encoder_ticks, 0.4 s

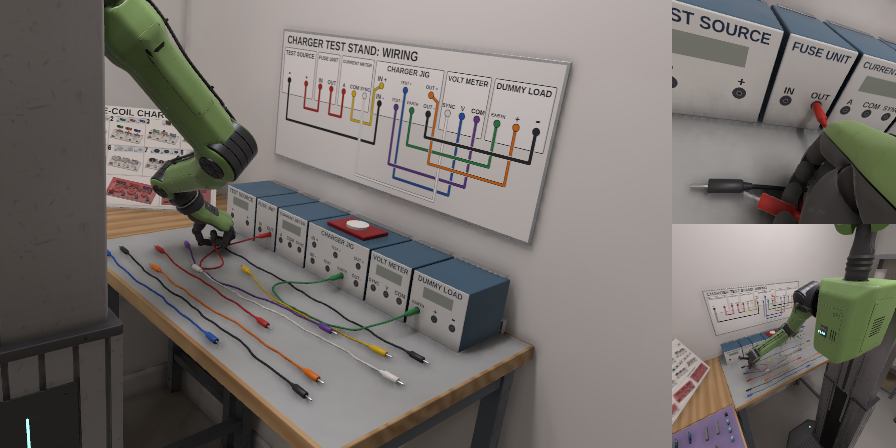R joints -21 40 90 -79 132, 275 -532 8, 22 -12 -97, -43 -90 1, 0, tips 18 36 106, 18 57 108, 7 43 69, -10 40 61. Torso joints 873. Base. Camera -907 161 536, 70 -64 -31, -65 -75 11
1813,2508,3072,1150,3547,0,18,36,106,18,57,108,7,43,69,-10,40,61,873,0,0,2048

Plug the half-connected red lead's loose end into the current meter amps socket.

1898,2499,3090,927,3617,0,18,39,104,19,53,106,7,43,64,-10,41,58,873,0,0,2048
